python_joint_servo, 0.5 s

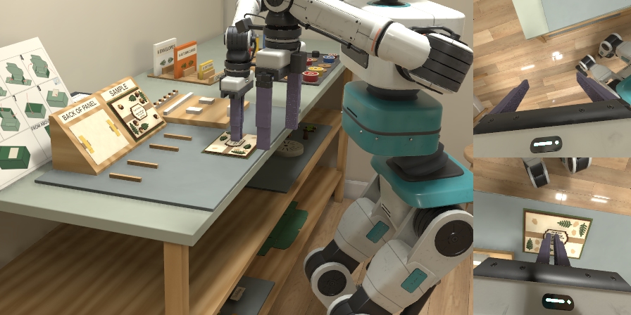R joints 103 37 -109 113 -84 76 -79, 403 -137 33, 0 0 -100, 46 89 0, 9. L joints 120 67 -97 107 -73 106 6, 400 345 206, 0 0 -100, -57 -82 0, 126. Torso joints 285. Base. Camera 671 1548 626, -15 -92 -36, -99 15 2
right.servo_j([1.806, 0.642, -1.906, 1.978, -1.471, 1.321, -1.372])
right.gripper.move(0.009)
left.servo_j([2.092, 1.171, -1.699, 1.862, -1.273, 1.852, 0.109])
left.gripper.move(0.126)
torso.move(0.285)
base.move(0.000, 0.000, 0.000)

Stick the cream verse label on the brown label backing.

right.servo_j([1.802, 0.647, -1.906, 1.980, -1.475, 1.322, -1.374])
right.gripper.move(0.010)
left.servo_j([2.093, 1.170, -1.699, 1.861, -1.273, 1.852, 0.109])
